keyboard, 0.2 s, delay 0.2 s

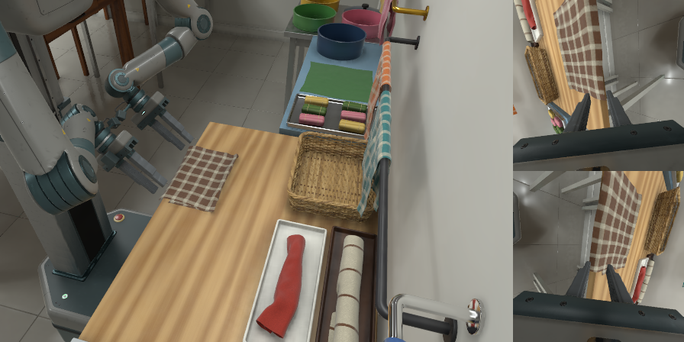R -253 772 795, 71 68 -18, 66 -73 -17, 37. L -204 773 994, 71 68 -18, -66 74 16, 37. Base. Camera 1616, 2 67 75, 100 -3 0

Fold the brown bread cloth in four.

R> f1 L> a1 f1
